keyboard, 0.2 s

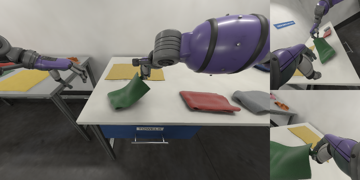R 45 240 385, -4 98 20, -15 -21 97, 1, tips 15 42 122, 21 58 125, 4 58 125, -12 53 122. L -258 234 325, 26 96 12, -89 28 -37, 50, tips 15 -14 124, 21 -79 125, 4 -79 125, -13 -80 122. Base. Head 0 40. Camera 1169, 0 65 76, 100 0 0

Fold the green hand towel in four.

R> d2 r22 w7 i3 q2 x1 L> a1 r7 s3 q5 l1
